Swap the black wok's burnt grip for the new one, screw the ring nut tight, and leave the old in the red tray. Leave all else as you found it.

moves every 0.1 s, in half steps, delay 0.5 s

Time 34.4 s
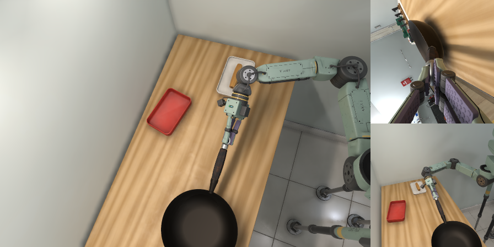C568 R498743323466535413541589520005e609731376

R502498499539460601500
R502500499539460601500
R500500500532466584500
R500500500524476560538
R500498500506494513500
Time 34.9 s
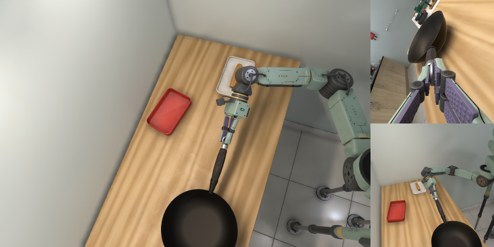C568 R498743323466535413448571548005e605750375

R499498498488512468500
R500500500474528431500
R500500500465536408500e527446517
R502500499461540399500
R500500500460542397500
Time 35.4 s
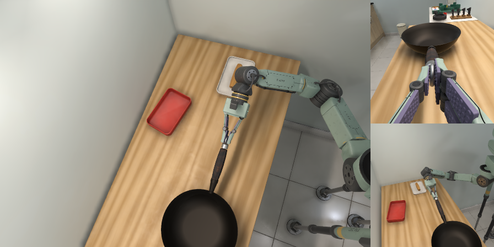C568 R498743323466534413408505538009e599763371

R500500500460540397500
R500500500459542396500
R501500502460542397500
R500500500460542397500e517418504
R500500500461540399500
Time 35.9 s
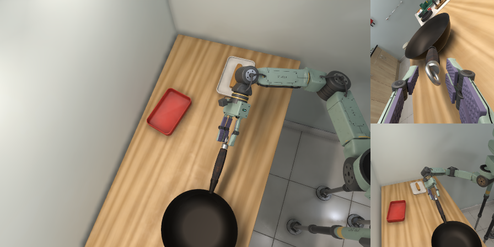C568 R498743323466535413440563549044e604753374

R500500500461540399484
R500500500459540396500
R500500500460540397460
R498500501462540397460
R500500500464538407500
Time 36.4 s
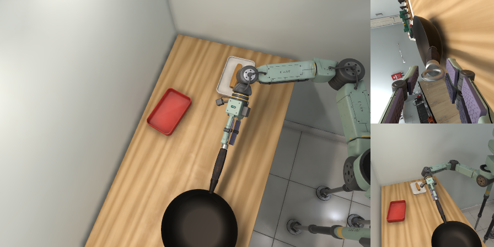C568 R498743323466535413540589519044e608735376

R500500500476524439500
hold
hold
R500500500502500499500
hold
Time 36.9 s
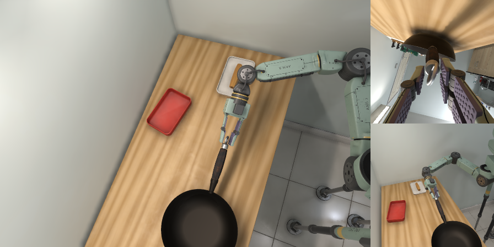C568 R498743323466535413594520471021e609715374

hold
hold
hold
hold
R501502502
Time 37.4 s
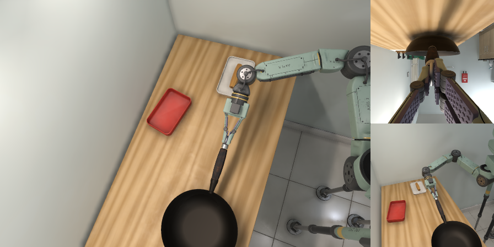C568 R498743323466535413593500464005e608709373

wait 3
R500500500516484541500
R500500500531468582500
R501500502540460603500e506574515
R501500502540460603500
R500500500540460603500
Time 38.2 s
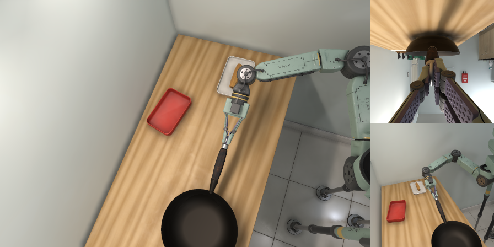C568 R498743323466535412593500464005e608709373

R500500500540458603500
R500500500539458601500
R500500500537460601500
R500500500538460603500e485572496
R500500500540458603500
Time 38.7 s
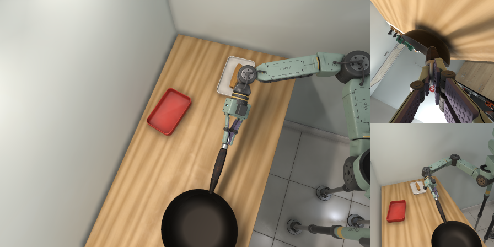C568 R498743323466535413578562494005e609723376

R500498500540458603500
R500498500539458601500
R500498500540458603500
R500498500539460601500
R500498500531466582500
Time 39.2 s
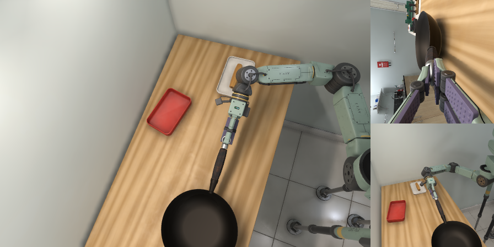C568 R498743323466535413504593536005e607743376

R500498500524476560538
R500500500506494513500
R502498499489512470500
R500500500474528431500e522460515
R502500499465536408500
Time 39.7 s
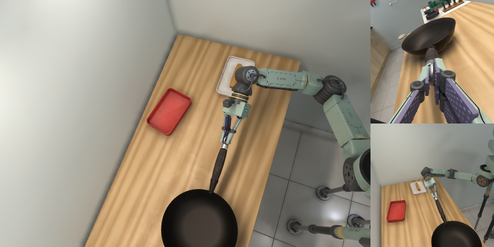C568 R498743323466535413416531545005e601760372

R500500500461540399500
R500500500460542397500
R500500500461542399500e527432512
R500500500461540399500
R501500502461540399500
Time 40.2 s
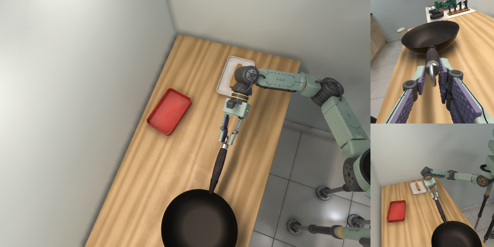C568 R498743323466535413416531545025e601759373

R500500500460540397500
R500500500460540397500
R500500500461540399484e509416496
R501500502462542397500
R500500500463540399460
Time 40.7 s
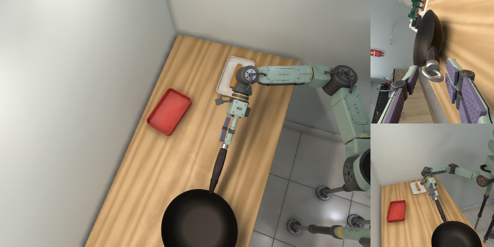C568 R498743323466535413493592539044e607743376

R500500500460540397462
R500500500463538405500
R500500500477526436500
hold
hold
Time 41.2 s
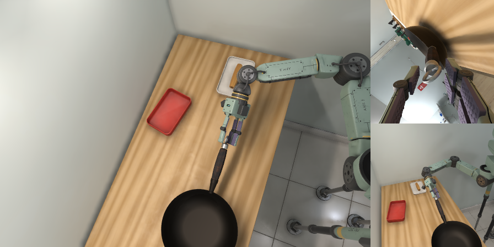C568 R498743323466535413578563495038e609723376

hold
R500500500515484539500
R500500500529470577500
R500500500536462598500
R500500500538462599500
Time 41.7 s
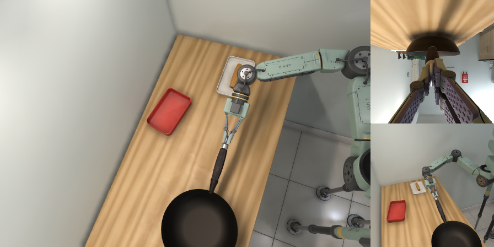C568 R498743323466535413593500464005e608709373

R500500500538462597500
R500500500537460600500
R500500500537460600500
R500500500536460598500e491570500
R500500500538460597500
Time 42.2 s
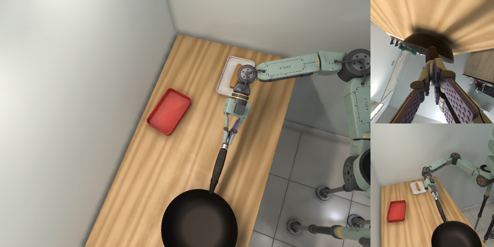C568 R498743323466535413591536479005e609719375

R500500500537460595500
R500500500538460597500
R500500500537460595500
R500498500538460597500
R500498500538460597500
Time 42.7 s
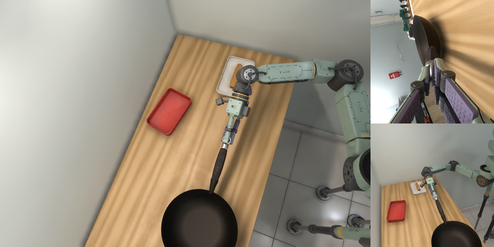C568 R498743323466535413520593530005e608738376

R500498500538460599500
R502498499538460597500e476544484
R502498499538462597500
R500498500535464592500
R501500502523476558500
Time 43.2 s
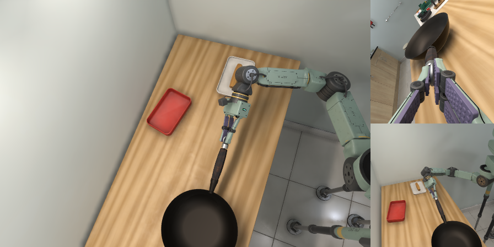C568 R498743323466535413435558549005e603755374

R502498504508490523500
R505494511
R507492517500500500500
R506494515
hold
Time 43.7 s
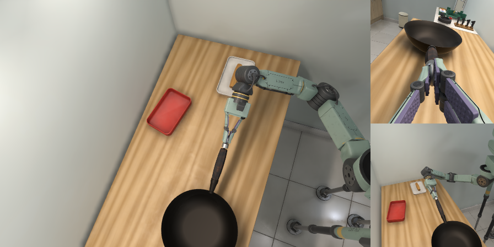C568 R498743324466535413408470525005e597768369

hold
hold
R507504510509500496500
R515508520520502491500
R519514524529502487500
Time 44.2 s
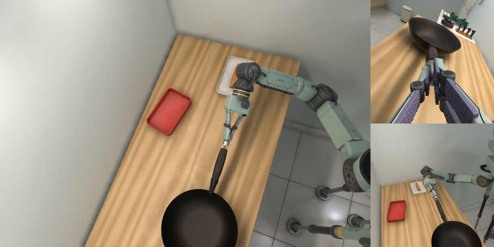C568 R499742326466535413410460519005e596768369

R522518521533502486500
R521522519535502485500
R521522517535502485500
R521520519534502483500
R520520520535504485500
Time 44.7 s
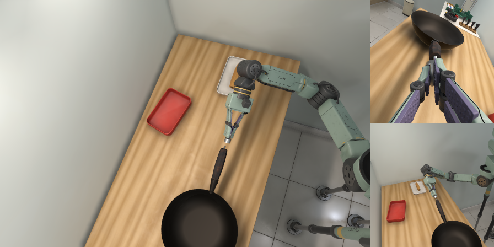C568 R501743329467544416409462516005e597765371

R521520519537504484500
R521520519535502485500
R521520519534502483500
R521520519535502485500
R521518519535502485500e506440504
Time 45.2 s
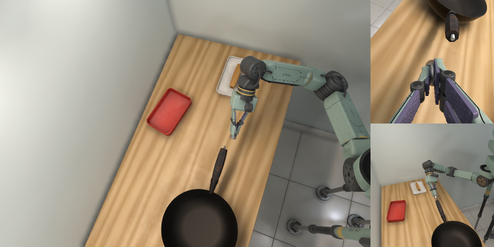C568 R507748334473571434404472508005e601752374

R521520519535502485500e509426500
R522520521537502484500e510420498
R521520519535502485500e507428495
R519520518533502486500
R516522517529502487500e499444492
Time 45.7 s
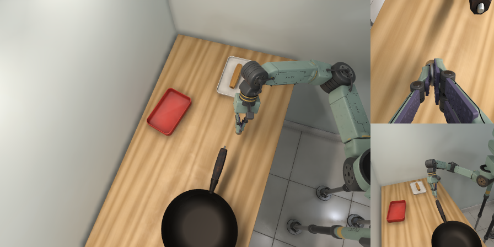C568 R512754339483590461402483503005e602739376

R514530512522502490500e502446490
R510540509515502494500
R504544505507500497500
R501540502
R500526500
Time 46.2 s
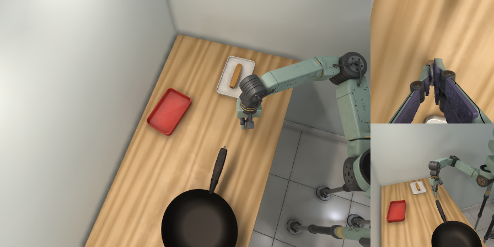C568 R517759344495599490400496502005e604722375

R502512499500500500514
hold
hold
hold
hold
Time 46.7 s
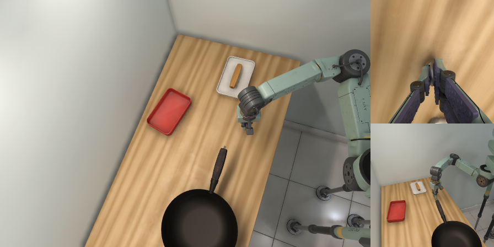C568 R519769345500600500400500502005e604717375

hold
R499464498501500502534
R496428495500500504500
R490404482497500512500
R485402465494500520500
R479406450492500527500
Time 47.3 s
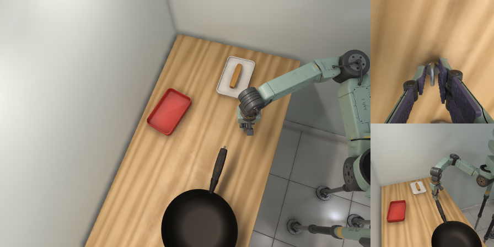C568 R519770345500600500400500502020e604718375

R473414442489498531500
R468436431488498533500
R463460420487498536500
R459484411488498538500
R458498407488496538500
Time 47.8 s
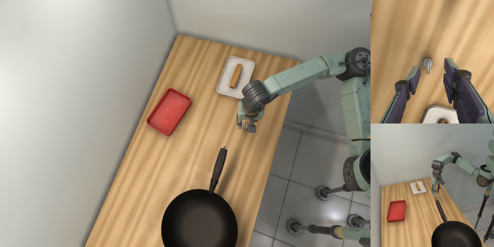C568 R517753342492600498400492502042e605711373

R458504409488496538500
R461506415489498535500
R469506428490498528500
R477504447492498521500
R487502471495498513500
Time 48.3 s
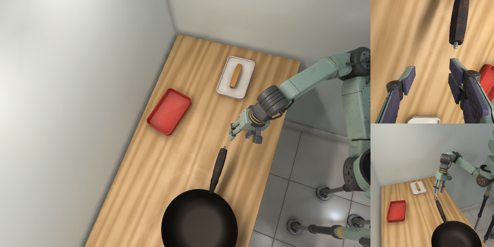C568 R509738323463592489407463503054e605712374

hold
hold
hold
hold
hold
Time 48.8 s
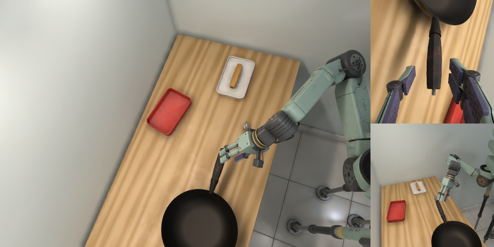C568 R500739304440578481420440505054e600717374

R488514498
R478528494
R473534492
R473534492500502500460
R475530493500502500460
R480526494500500500460
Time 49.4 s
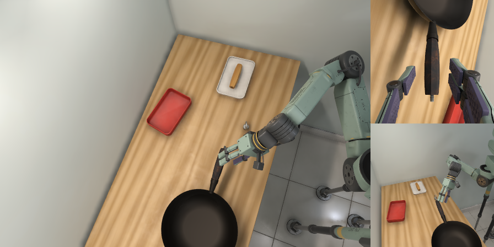C568 R500739303438576480422438505054e600718375

R488516497498500501460
R496506500498500501462
hold
hold
hold
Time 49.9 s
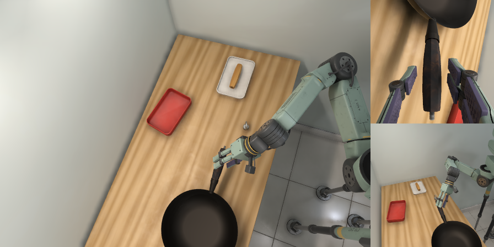C568 R493747301438576480422438506046e595720374

hold
R509492520
R516482541
R525474563
R528470575
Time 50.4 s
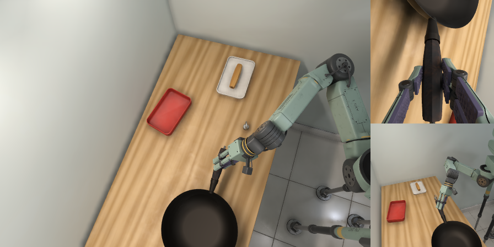C568 R492749301438576480422438506030e593721374

R531468582
R531468582
R532468584
R524470581499502498500
R492482573493510494500
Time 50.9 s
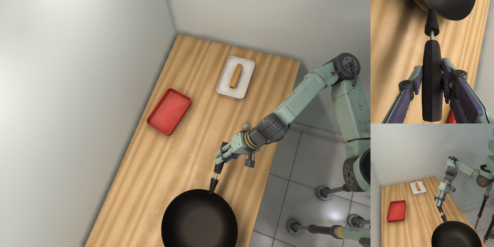C568 R495746308438576480422438506029e601722375

R455494563486518488500
R426506552480526485500
R417510545479528483500
R413514542478528484500
R412516543478528485500
